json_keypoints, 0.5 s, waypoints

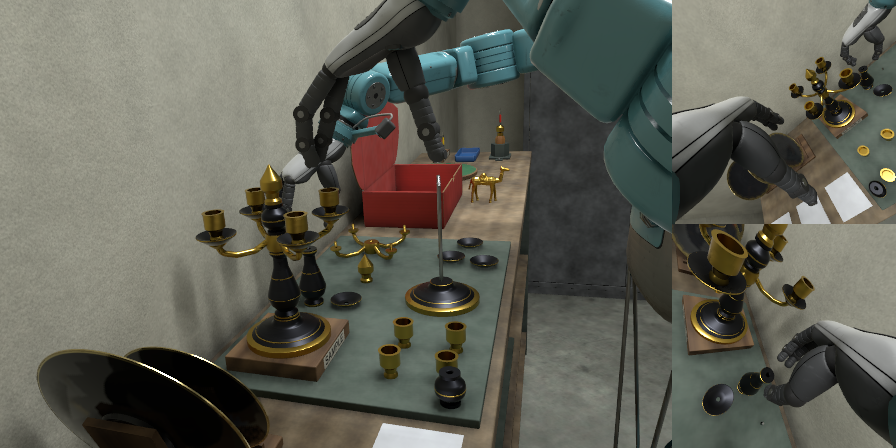R 606 27 147, 0 0 -100, 78 62 0, 40, tips 15 20 124, 21 74 125, 4 75 125. L 418 298 312, 0 0 -100, -100 0 0, 96, tips 15 12 123, 21 -106 124, 4 -106 125. Camera 268 810 408, 34 -89 -30, -94 -33 -8
{"right": {"points": [606.1, 27.1, 266.9, 582.9, 8.1, 146.9, 629.8, 45.6, 146.9], "thumb": [15.1, 19.6, 124.2], "index": [21.1, 74.3, 125.1], "middle": [4.2, 75.1, 125.2]}, "left": {"points": [417.5, 297.8, 432.1, 359.6, 297.9, 312.1, 475.6, 297.9, 312.1], "thumb": [15.2, 12.0, 123.1], "index": [21.2, -105.7, 124.2], "middle": [4.1, -106.2, 125.3]}}

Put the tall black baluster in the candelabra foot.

{"right": {"points": [612.7, 33.0, 258.4, 588.9, 13.5, 138.4, 636.5, 52.2, 138.3], "thumb": [14.8, 18.5, 124.1], "index": [21.0, 75.0, 125.0], "middle": [4.2, 74.9, 125.2]}, "left": {"points": [417.4, 298.1, 432.1, 359.4, 298.1, 312.0, 475.4, 298.1, 312.1]}}
